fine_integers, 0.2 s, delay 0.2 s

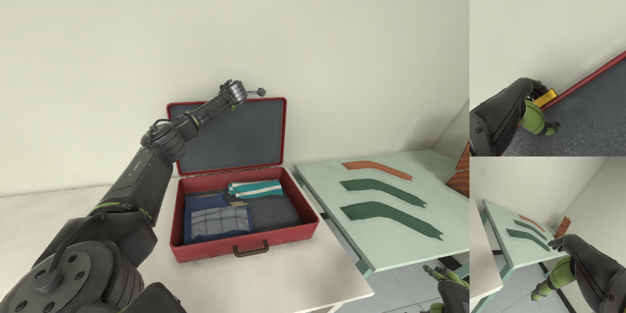R 504 -237 182, 49 2 -87, 87 -1 49, 96, tips 15 -13 123, 22 106 124, 4 107 126, -13 107 122, -28 104 102. L 717 546 470, 43 45 -78, -54 -57 -62, 64, tips 15 -8 124, 21 -88 125, 4 -86 126, -13 -88 121, -28 -88 110. Base. Head 37 34. Camera 95 54 700, 66 50 -57, 61 -80 0
50398,-23745,18157,19413,19350,5271,9600,1480,-1263,12283,2156,10559,12428,359,10663,12572,-1302,10722,12194,-2787,10405,10239,71717,54551,47012,-23199,9276,-3221,6389,1460,-793,12428,2124,-8792,12501,400,-8573,12554,-1259,-8756,12136,-2774,-8774,10956,0,0,0,6505,5996

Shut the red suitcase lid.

50387,-23767,18156,19414,19350,5274,9600,1486,-1269,12309,2150,10581,12424,365,10684,12569,-1294,10717,12198,-2791,10488,10221,71776,54551,47072,-23221,9267,-3211,6260,1469,-767,12426,2114,-8423,12520,404,-8569,12554,-1259,-8501,12136,-2773,-8877,10855,1,-5,-2,6501,5998
